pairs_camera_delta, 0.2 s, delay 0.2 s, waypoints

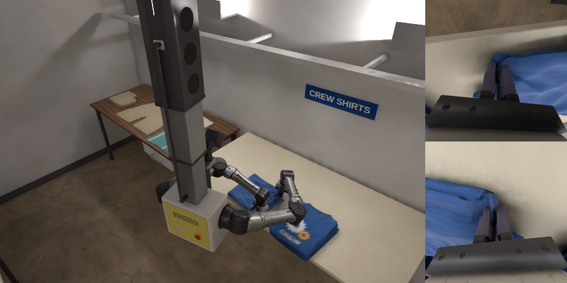R 468 357 2126, -9 78 62, 87 36 -33, 7. L 301 456 2001, -1 73 68, -48 -60 64, 8. Base. Camera 1529, -7 -83 -55

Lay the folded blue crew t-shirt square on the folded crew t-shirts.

R: position x=-3 y=-2 z=-3 rotation rx=+0.0 ry=+0.2 rz=-0.1 grip=-3 | L: position x=-3 y=-5 z=-2 rotation rx=-0.5 ry=-0.3 rz=-0.2 grip=-2 | base forward=+0 left=+0 turn_left=+0.0
